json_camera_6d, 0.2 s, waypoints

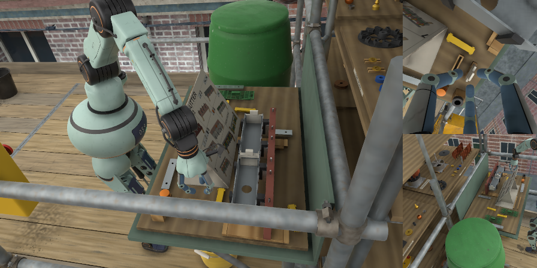R -3 161 932, 21 75 63, -20 66 -72, 32, tips 0 -24 147, 21 12 147, -20 12 147. Base. Camera 879, -11 -75 -65
{"arm": {"position": [-0.003, 0.161, 0.932], "rotation": [0.956, -0.027, -0.292, -0.203, 0.660, -0.724], "gripper": 0.032, "thumb": [0.000, -0.024, 0.147], "index": [0.021, 0.012, 0.147], "middle": [-0.020, 0.012, 0.147]}, "base": [0.000, 0.000, 0.000]}

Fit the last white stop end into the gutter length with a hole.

{"arm": {"position": [-0.026, 0.200, 0.940], "rotation": [0.954, -0.041, -0.297, -0.198, 0.660, -0.725], "gripper": 0.032, "thumb": [0.000, -0.024, 0.147], "index": [0.020, 0.013, 0.147], "middle": [-0.021, 0.013, 0.147]}, "base": [0.000, 0.000, 0.000]}
